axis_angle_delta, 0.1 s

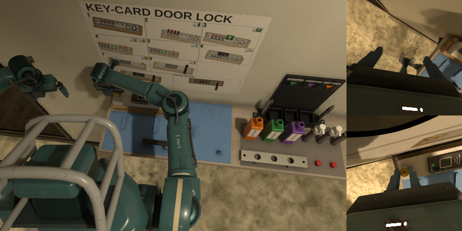R 521 99 84, 24 -1 -97, 0 -100 1, 24. L 427 324 161, 9 2 -100, 25 -97 0, 110. Base. Camera -27 -214 1034, 44 5 -90, 12 -99 0

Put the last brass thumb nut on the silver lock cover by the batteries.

right position: 0.0 0.0 -0.6; rotation: -0.38 0.88 -0.29 0.1; gripper: 1.7
left position: 0.0 0.0 0.0
base: 0.0 0.0 0.0
